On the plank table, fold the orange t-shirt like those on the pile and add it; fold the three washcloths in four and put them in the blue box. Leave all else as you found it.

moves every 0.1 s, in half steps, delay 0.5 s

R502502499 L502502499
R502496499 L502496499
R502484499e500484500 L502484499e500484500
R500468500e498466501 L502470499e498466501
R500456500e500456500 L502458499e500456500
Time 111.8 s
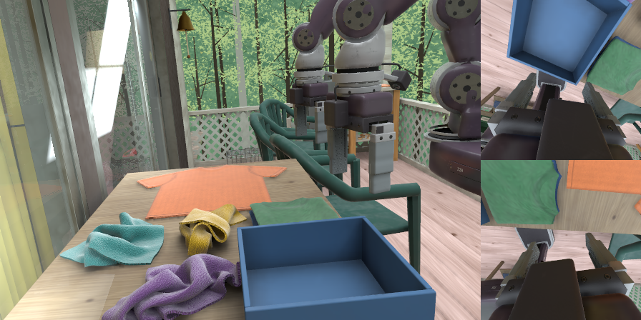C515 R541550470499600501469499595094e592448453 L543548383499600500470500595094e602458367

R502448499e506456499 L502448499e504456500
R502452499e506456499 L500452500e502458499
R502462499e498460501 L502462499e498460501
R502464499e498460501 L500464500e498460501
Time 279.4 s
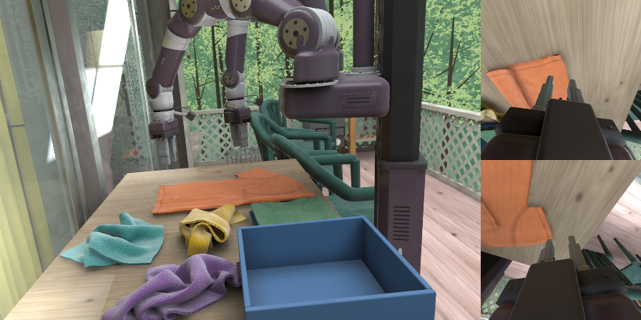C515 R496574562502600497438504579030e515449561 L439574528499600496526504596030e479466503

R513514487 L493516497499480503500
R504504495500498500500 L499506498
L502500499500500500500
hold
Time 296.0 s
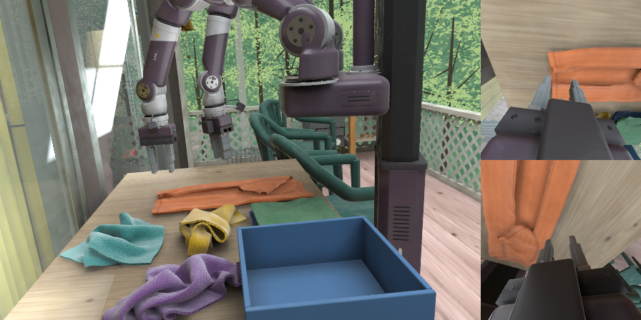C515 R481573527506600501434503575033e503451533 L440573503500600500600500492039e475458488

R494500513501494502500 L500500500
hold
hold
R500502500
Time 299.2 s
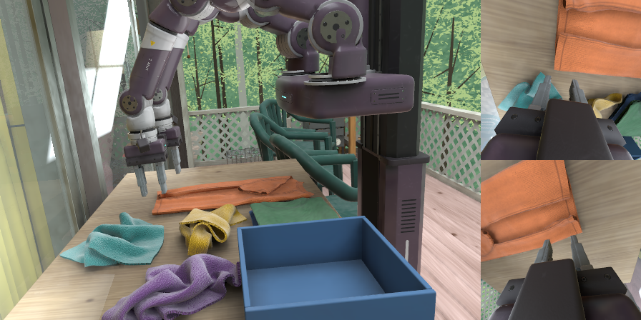C515 R442578508506600501400506501038e477464522 L441578471505600500600495506039e479466465

hold
hold
R500516500500496500500 L503514501500498500500
R497530499500492500500 L503528501500496500500
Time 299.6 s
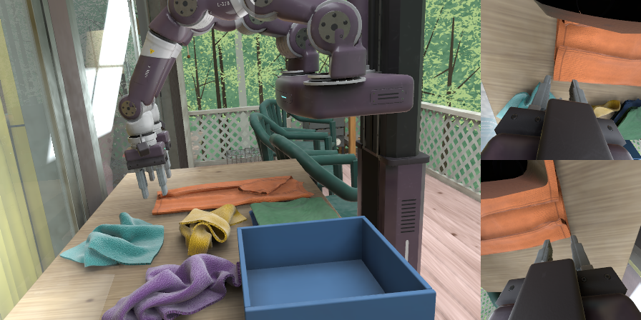C515 R436581509508600500400508494038e475470523 L440581476507600500600493506039e479470467

R496536498500490500500 L500536500
R496536498500492500500 L498536501498496501500
R498536497498492501500 L500534500
R499532498498492501500 L501530502500498500500
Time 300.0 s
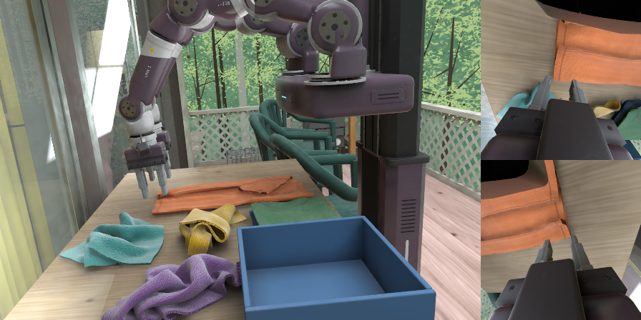C515 R436581509507600500400507494038e475470523 L440581476507600501600493507039e479470467

R500520500 L502520499500498500500
R500508500
hold
hold
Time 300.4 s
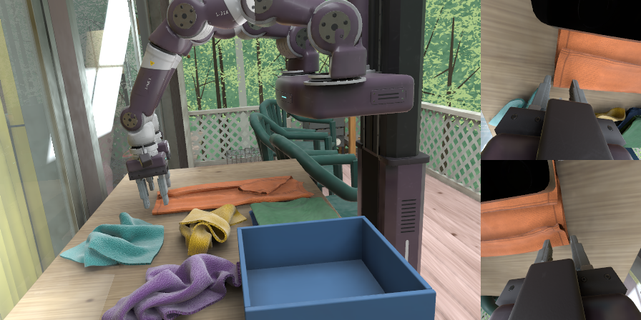C515 R435589508508600501401508487038e473477522 L440588476507600500599493510039e477476467

R500500500
hold
L501502502
R503504501 L503504501
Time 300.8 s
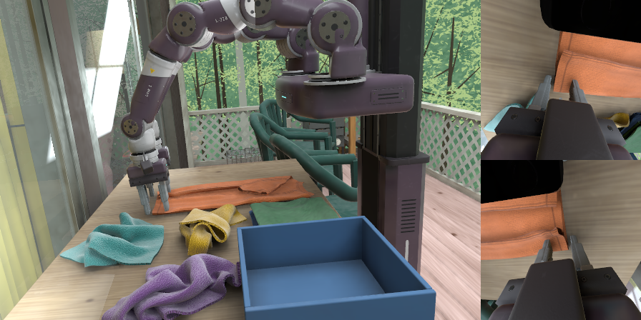C515 R435592508508600501402508484038e473481522 L439592476508600500599492510039e477480468

R503506501 L503506501
R502506499
R502506499 L502504499
R503506501 L502506499
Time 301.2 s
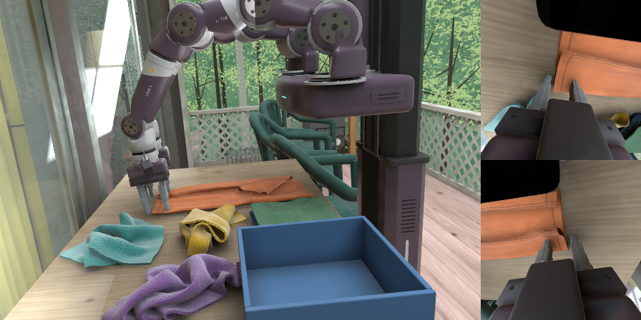C515 R435592508508600501402508484038e473481522 L439592476507600500599493510039e477480468

R503506501500500500497 L503506501500500500496
R504506500 L506506501
R506506501500500500494 L507506500500500500493
R507504500 L507506500
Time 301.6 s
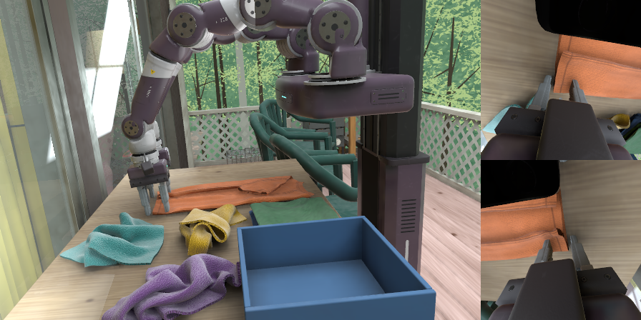C515 R435593508508600501402508484038e473482522 L439592476507600500599493510039e477480468

R506504501500500500493 L507506500500500500493
R507504500
R507504500500500500496 L507506500500500500496
R508506502 L509506499
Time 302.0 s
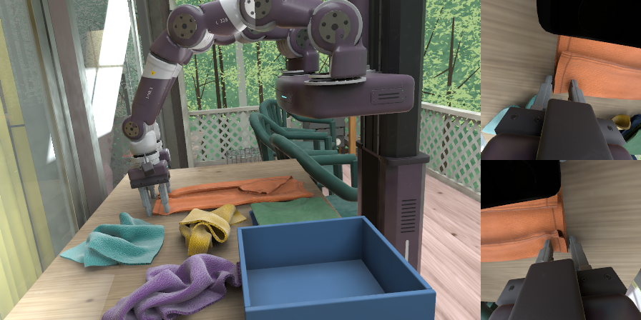C515 R436594508508600501402508484030e473483522 L440593476508600500599492510030e477481468

R508506502500500500494 L509506499500500500494
R508504502 L509504499
R507506500500500500495 L509506499500500500495
R508506502 L510506501
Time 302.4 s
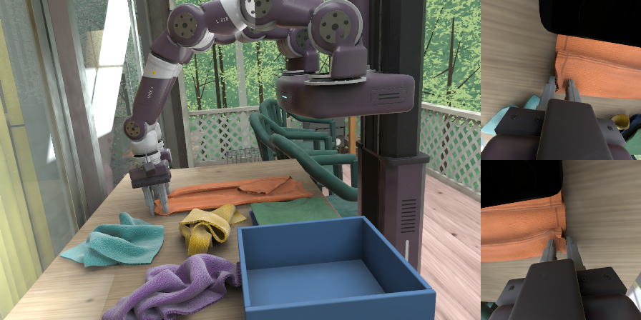C515 R437594508508600501402508484020e473482522 L441593476508600500599492510020e477481468

R508506502500500500497 L510506501500500500497
R508506502 L509506499
R508506502 L507508500
R508506502 L509506499
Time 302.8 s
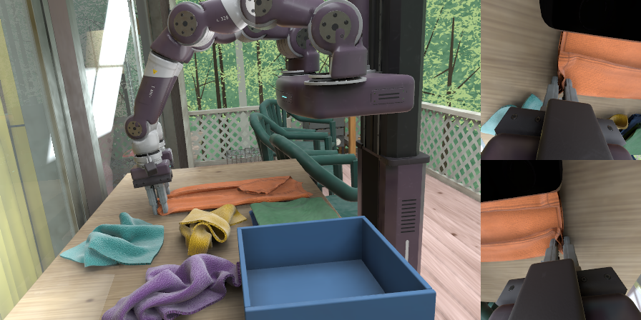C515 R437594508508600500402508484009e473481522 L442593476507600501599492510010e477480468

R508506502
hold
hold
R506504501
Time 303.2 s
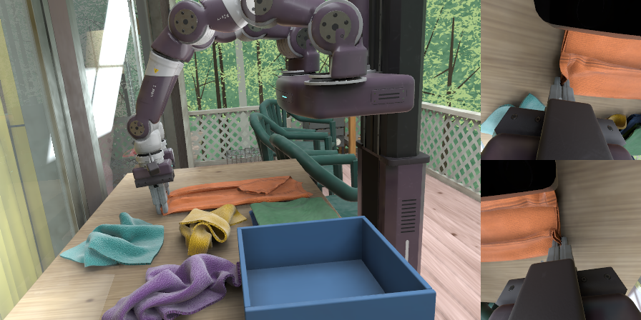C515 R438594508507600500402507484005e473481522 L443593476507600501599493511005e477479468

hold
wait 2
R507492500 L509492499497500499500
R510476501501502502500 L512478500
R511468503 L511470503498500501500
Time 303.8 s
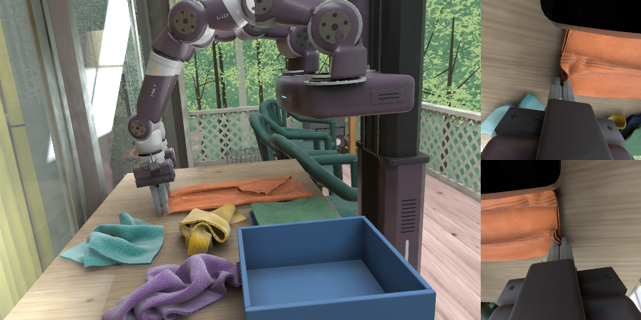C515 R439594508507600500402507484005e473480522 L443593476507600501599493511005e477479468

R508466502501502502500 L511468503499502503500
R508466502 L508466502
R510468501501502502500 L508468502
R513466502 L513468502499500503500
R517464501500500504500 L517464501
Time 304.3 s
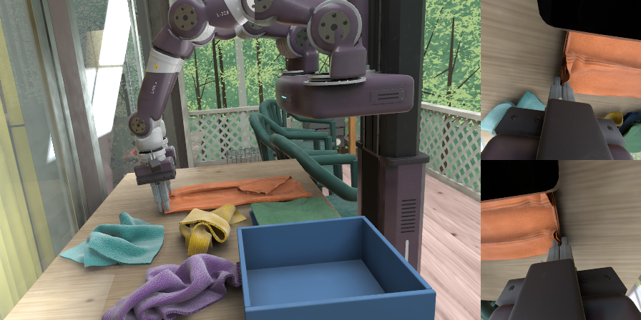C515 R440591509507600500401507485005e474477522 L444590476507600500599493511005e478476468

R520462502 L518462503499500503500
R521464504500500504500 L520462502499500506500
R518464503500500504500 L520464502
R518464503499500503500 L520464502499500503500
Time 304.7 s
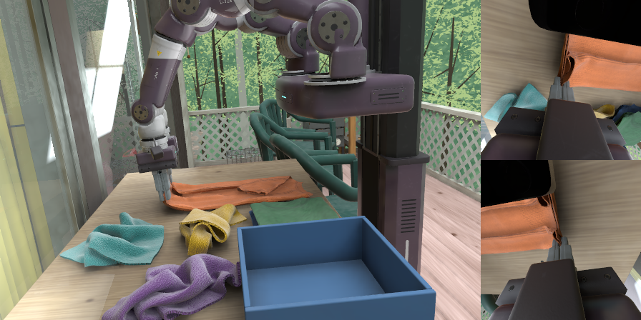C515 R441584509505600501401505486005e476469522 L446583477506600500599494510005e480468469

R524468504 L523466502
R528472504500502500500 L526472505
R530472503 L529474505
R531472504 L531472504
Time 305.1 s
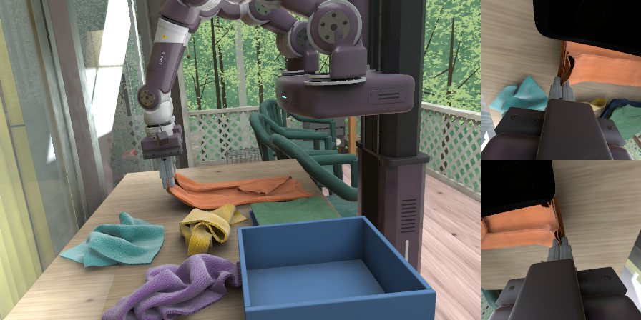C515 R445575509502600501401502486005e480460522 L449575477502600499599498510005e484459469

R531472504 L531472504
R528474504500502500500 L528474504
R517486504 L518486503
R506496501 L506496501
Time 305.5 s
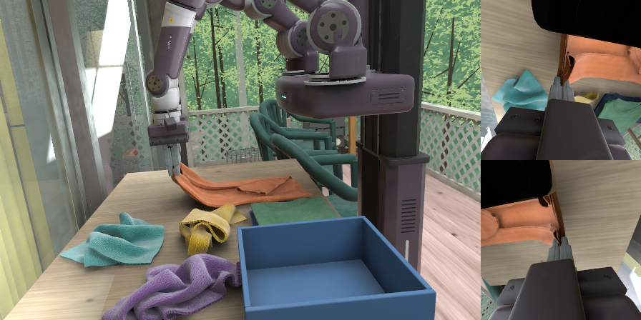C515 R450568510500600500401500487005e484451523 L454567478500600499599500510005e489451469

hold
hold
hold
hold
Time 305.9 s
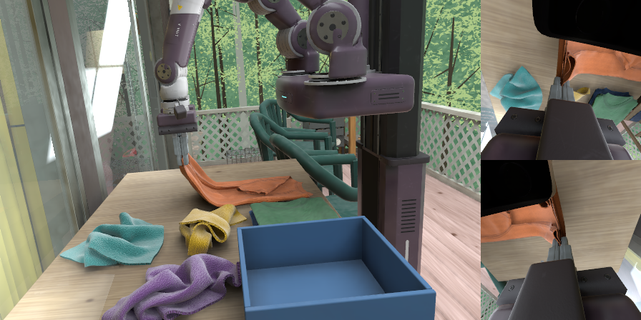C515 R456562511500600500401500488005e489444524 L460561479500600499599500510005e494444470

L504502500
R502502499
hold
hold
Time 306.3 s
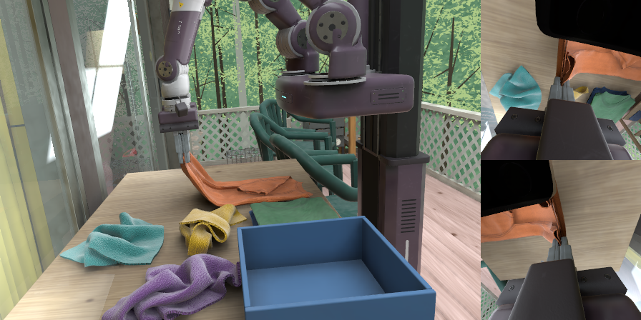C515 R456561511500600500401500488005e489444524 L461560479501600499599499510005e494444470

R503500501
hold
B497500500
B487499501
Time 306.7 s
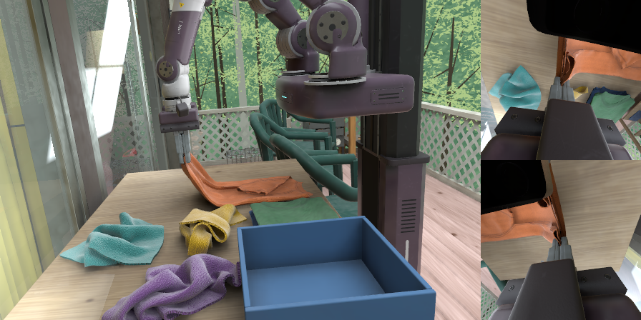C515 R456561511500600500401500488005e489444524 L461561479501600499599499510005e494444470

B474499501
B461498501
B450497501
B443497501
B440497501
B439497501
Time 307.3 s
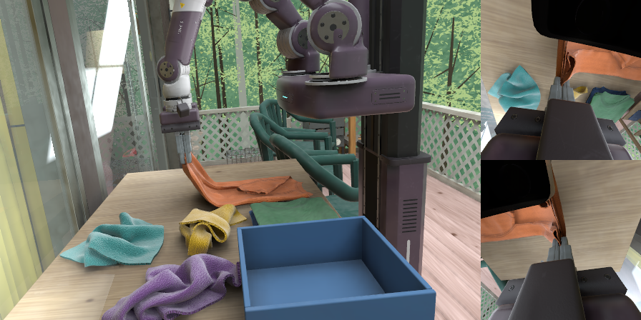C515 R458561511501600500401501488005e492443524 L462561479501600499599499510005e497444470

B444497502
B450498502
B461498501
B472498500
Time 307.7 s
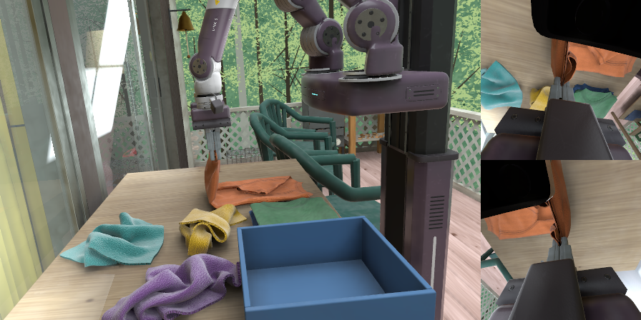C515 R479561513500600500401500487005e512443526 L484560481501600499599499510005e517443472

B487499500
hold
hold
hold
